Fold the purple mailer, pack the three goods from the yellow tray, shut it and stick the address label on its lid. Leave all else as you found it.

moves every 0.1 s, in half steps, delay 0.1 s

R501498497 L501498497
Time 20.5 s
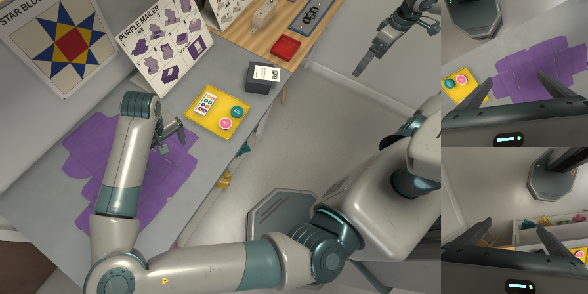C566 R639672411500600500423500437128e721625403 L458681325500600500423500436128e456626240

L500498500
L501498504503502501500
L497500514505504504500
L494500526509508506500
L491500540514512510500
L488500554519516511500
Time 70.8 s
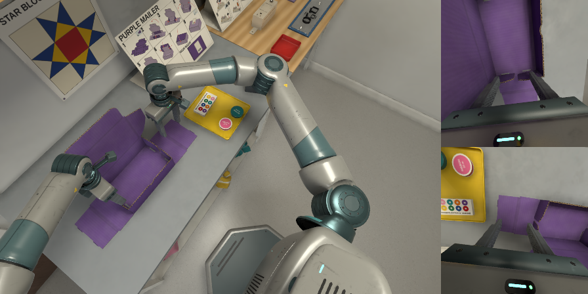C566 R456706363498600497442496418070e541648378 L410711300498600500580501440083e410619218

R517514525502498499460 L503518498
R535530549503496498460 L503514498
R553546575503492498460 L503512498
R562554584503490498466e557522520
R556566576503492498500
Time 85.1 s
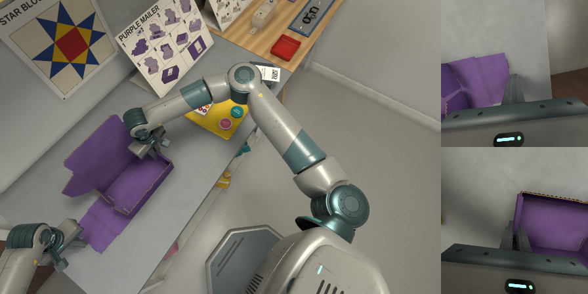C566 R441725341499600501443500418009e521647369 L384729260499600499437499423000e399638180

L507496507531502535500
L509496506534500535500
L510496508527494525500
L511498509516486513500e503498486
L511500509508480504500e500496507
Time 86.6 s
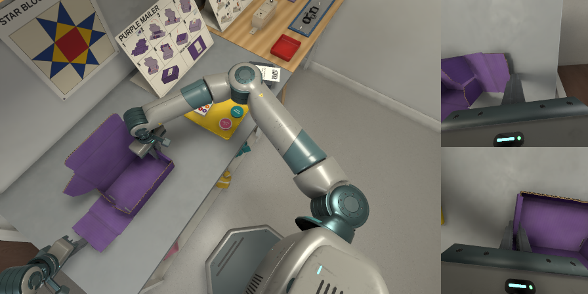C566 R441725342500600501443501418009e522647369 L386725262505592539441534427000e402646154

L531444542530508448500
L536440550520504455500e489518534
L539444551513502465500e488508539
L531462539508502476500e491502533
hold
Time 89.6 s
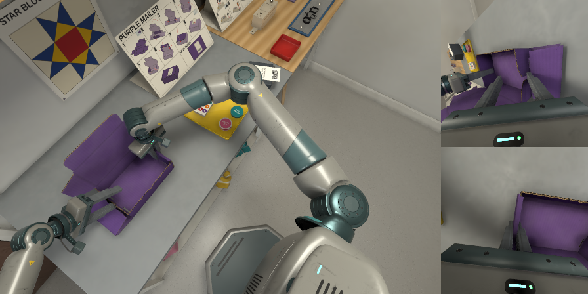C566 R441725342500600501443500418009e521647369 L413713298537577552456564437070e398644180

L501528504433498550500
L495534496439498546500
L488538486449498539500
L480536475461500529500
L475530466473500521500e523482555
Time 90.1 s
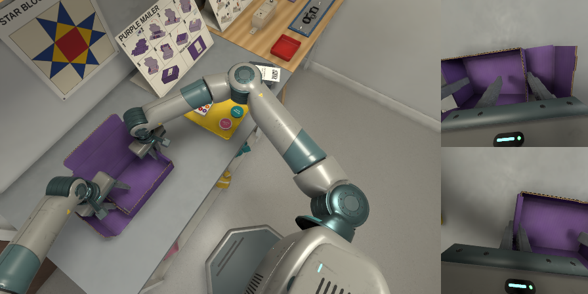C566 R441725342499600500443500418009e521647369 L413719299509599513444516419070e406624210

L478520467482500512500e512492528
hold
hold
L499500496
hold
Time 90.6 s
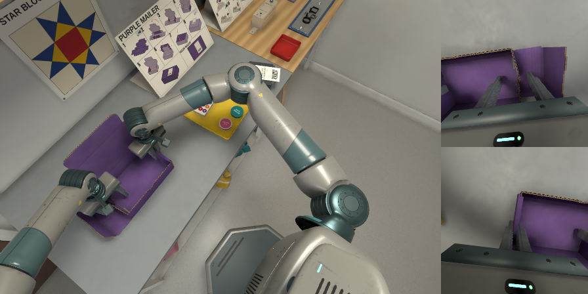C566 R441725342499600500443500418009e521647369 L410724294500600500443500418070e408621216

hold
hold
L502500499500500500460
L502498499500500500460
L502498499500500500460
L500498500500500500470
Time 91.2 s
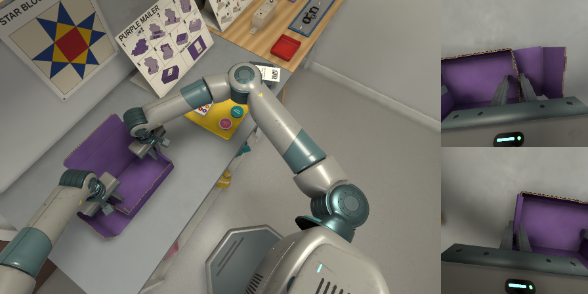C566 R441725341499600500443500418009e521647369 L410724294500600500443500418017e408621216

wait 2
L501500502
L503504501
L503510501
L503518501
L502524499
L502532499
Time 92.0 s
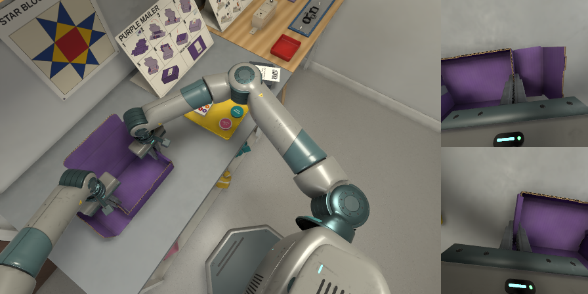C566 R441725341499600501443500418009e521647369 L410724294500600500443500418002e408621216

L502538499
L501544497
L502542496
L503518498
L503506498
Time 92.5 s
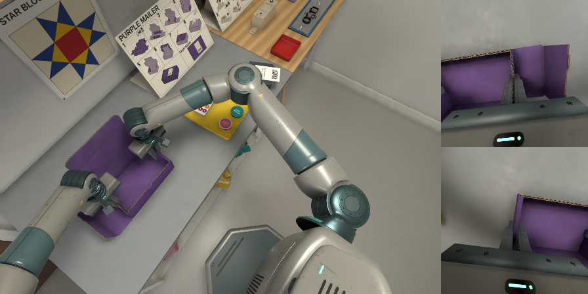C566 R441725341500600500443500418009e521648368 L409726294500600500443500418003e408623217

L503502498
hold
hold
hold
L504502499500500500540
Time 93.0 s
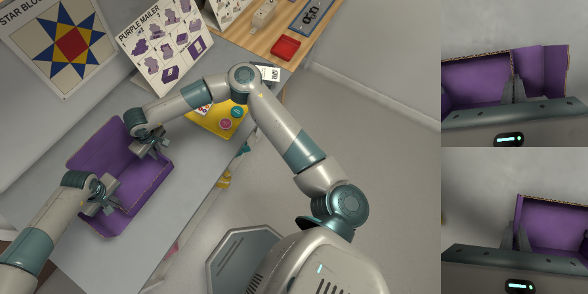C566 R441725341500600500443500418009e521648369 L409726294500600500443500418002e408623216

L504502499500500500540
L503500498500500500540
L501498497500500500540
L501498497500500500540
L502498499500500500540
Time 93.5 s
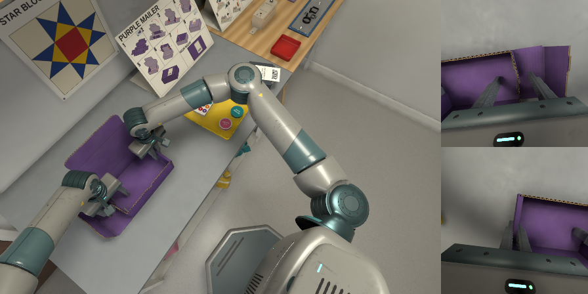C566 R441725341499600500443500418009e521647369 L410726294500600500443500418088e408623216

L502498499500500500532
hold
L502480499
L500444500e508472494
L500408500e514454488
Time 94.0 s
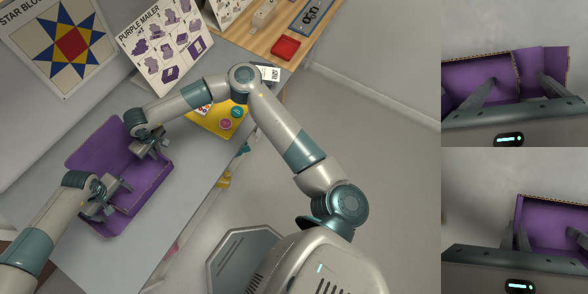C566 R441725341499600500443500418009e521647369 L410725294500600500443500418120e408623216

R503504498 L503380501e518442483
L495380489508500494500e505454451
L481394472523500484500
L466418450540500473500
L452440433554500461500
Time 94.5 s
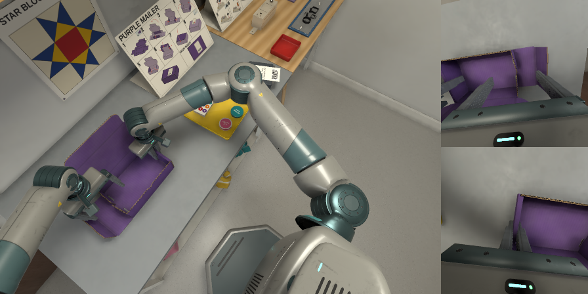C566 R441725341499600500443500418009e521647369 L408704292504600506443508418120e409613208

L452474433557500459500
L460514448552498463500
L478556471540498473500e476600403
L496588498e481584462
L511598517e486560507
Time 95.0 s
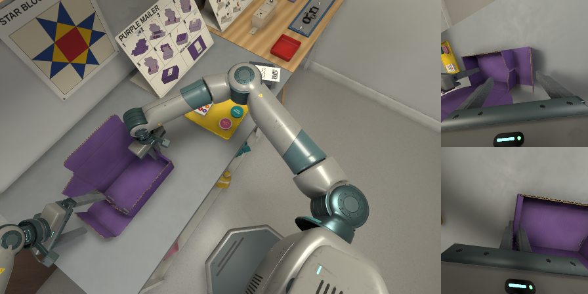C566 R441725341499600501443500418009e522647369 L400704282527588539450547427120e401629175

L520592525503500498500e489544529
L518568524e492528532
Le495518525
L506516506
hold
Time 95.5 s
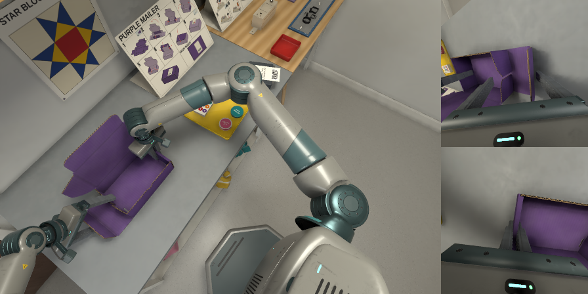C566 R441725341499600500443500418009e521647369 L403719286528587541451550429120e399638177

hold
hold
L504502502
L505506504
L508506509
L509504510
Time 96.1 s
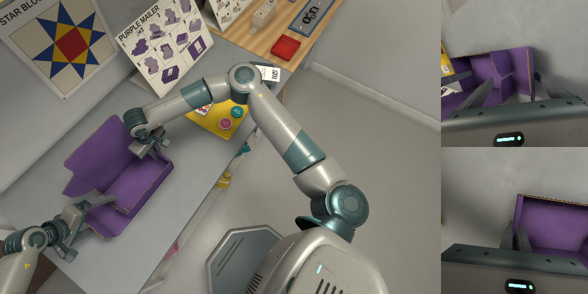C566 R441725341499600500443500418009e521648369 L403720286528587541451550429120e399638177

L511500512
L511498512
L508492509503500498500
L506486506507500496500
L505478504513500491500
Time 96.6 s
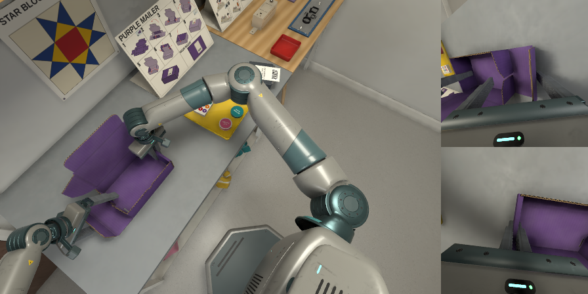C566 R441725341499600501443500418009e522648369 L404720288528587541451550429120e399638179

L504472502520500487500
L505462504531500479500
L508452509543500471500
L513444515548500468500
L517444522546500469500
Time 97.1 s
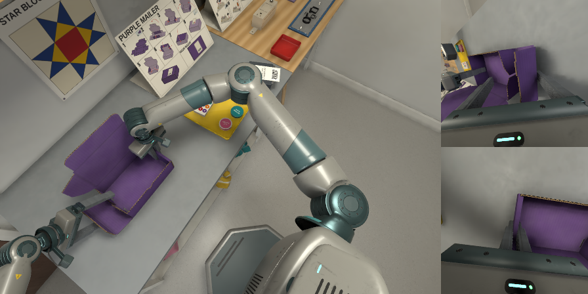C566 R441725341499600500443500418009e522648369 L405714288538574555458567439120e399645171

L523450530538500474500e501554480
L524460535528500481500e499538498
L520472530518500488500
hold
hold
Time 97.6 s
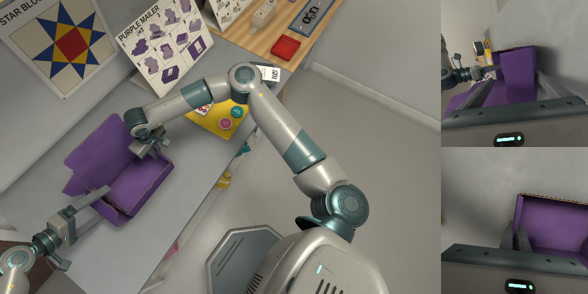C566 R441725341499600500443500418009e522647369 L408705294548554569469584455120e399655166

hold
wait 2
L504498502500500500460
L504498502500500500460
L504498502500500500460
hold
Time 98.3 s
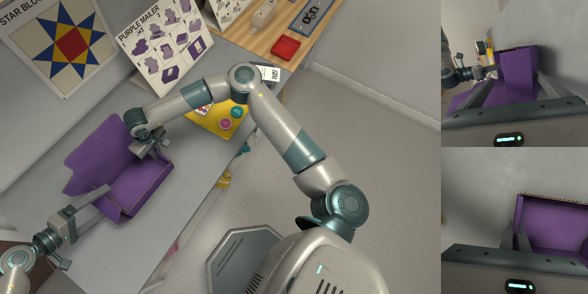C566 R441725341499600501443500418009e522647369 L409705294548553570470585456120e399656166

hold
L503498501500500500474
hold
hold
L503502501
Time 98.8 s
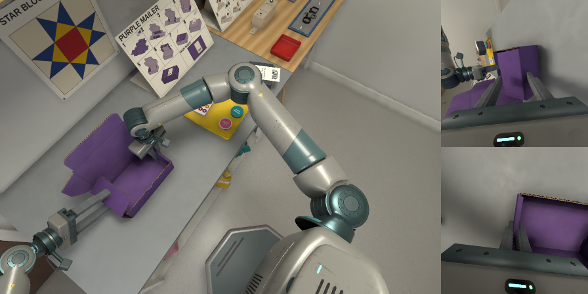C566 R441725341499600500443500418009e522647369 L409705294548553570470585456070e399656166

L506522506492500506500
L509542510483500514500
L519546521470500523500
L523538528457500529500
L525526529447500536500e505380618
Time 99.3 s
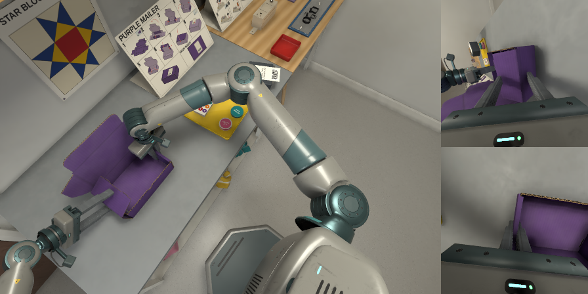C566 R441725341499600501443500418009e521647369 L409710295545561565465579450070e398653169

L518520524441500542500
L513520515438500544500
L508522512438500544500
L504528507440500543500
L501534502443500541500
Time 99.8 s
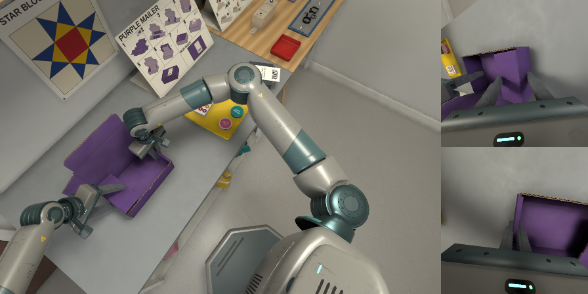C566 R441725342500600501443500418009e521647369 L413715299525590535449543426071e401629194

L494538492453500534500
L487538480461500529500e528492587
L480532470473500521497
L478526467483500514509
L482516473
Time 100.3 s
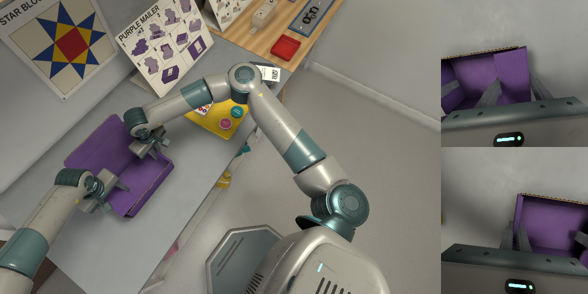C566 R441725342499600500443500418009e521647369 L411722298503600504443506418071e409620216

L488510479493498504500
hold
hold
L494508487
hold
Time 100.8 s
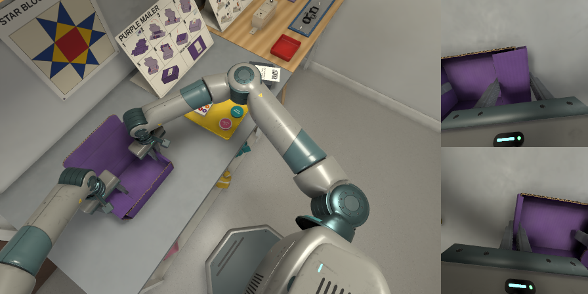C566 R441725341499600500443500418009e521647368 L410723296500600501443501418072e409620217

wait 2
L494508487498500501490
hold
L494508487498500501490
L494508487497500499490
L494510487497500499490
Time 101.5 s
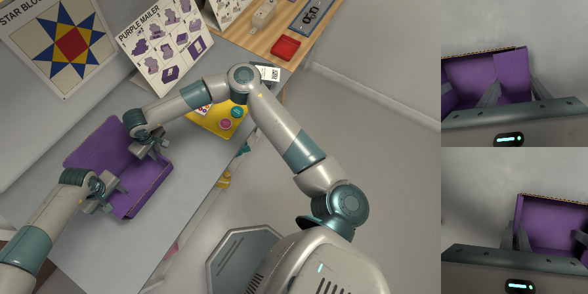C566 R440725341499600500443500418009e521647368 L410723296500600501443501418069e409620217

L494516487
L494522487
L494530487
L494536487
L494544487
L493550486
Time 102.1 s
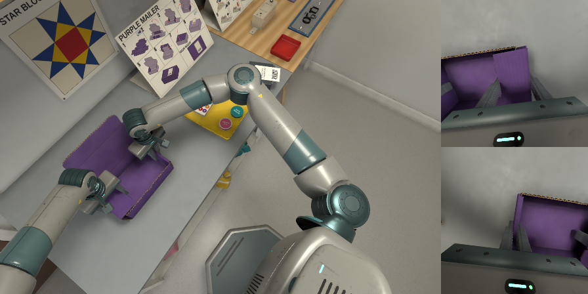C566 R441725341499600500443500418009e521648368 L410723296501600502443502418069e408621216

L493554486e493536514
L492542484e492534510
L493518483e493528507
L493506483e495518503
L493504483e498510504
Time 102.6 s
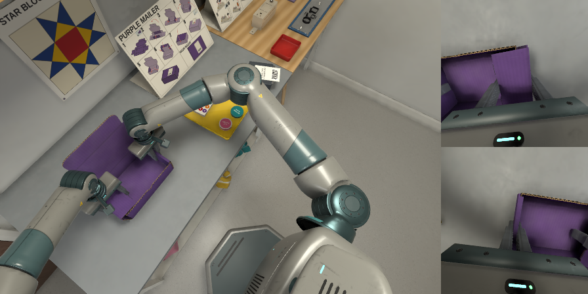C566 R441725341499600500443500418009e520648368 L410726296501600503443504418068e407624216

Le500506507
hold
hold
hold
L493504486493500504536
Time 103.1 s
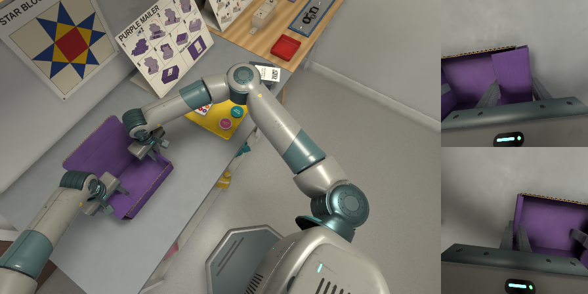C566 R440725340499600500443500418009e521647368 L410726296501600503443503418068e406625215

hold
hold
L502498499
L504494502502500499500
L509482510515500487500
